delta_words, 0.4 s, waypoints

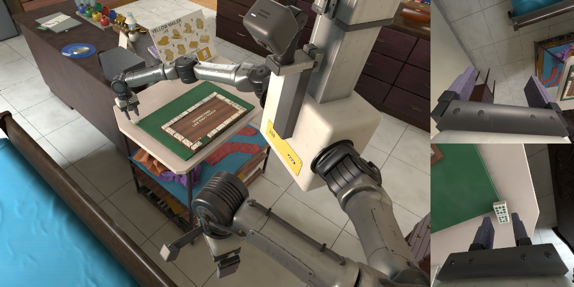R -377 958 1113, 15 99 -8, -81 8 -58, 36. L 23 587 270, 0 100 0, -37 0 93, 94. Base. Camera 1010, 2 72 70, 100 -3 0

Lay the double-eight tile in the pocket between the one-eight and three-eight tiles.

R right 2 down 20 ccw 1 L right 0 B500500500
